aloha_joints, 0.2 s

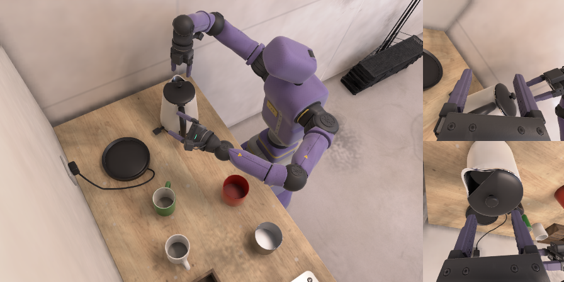R joints 131 60 -86 86 110 -112 2, 368 -259 283, 13 14 -98, -52 85 6, 48. L joints 108 31 -97 92 17 2 -56, 488 -73 283, 46 -89 -2, -65 -35 67, 58. Torso joints 275. Camera 757 451 1240, -31 -38 -87, -85 52 8
[1.885, 0.549, -1.685, 1.611, 0.295, 0.040, -0.976, 0.85, 2.280, 1.049, -1.505, 1.508, 1.913, -1.956, 0.032, 0.71, 0.275]

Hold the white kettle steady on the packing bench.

[1.780, 0.529, -1.644, 1.528, 0.146, 0.268, -1.140, 0.85, 2.314, 1.050, -1.543, 1.509, 1.921, -1.929, -0.012, 0.71, 0.276]
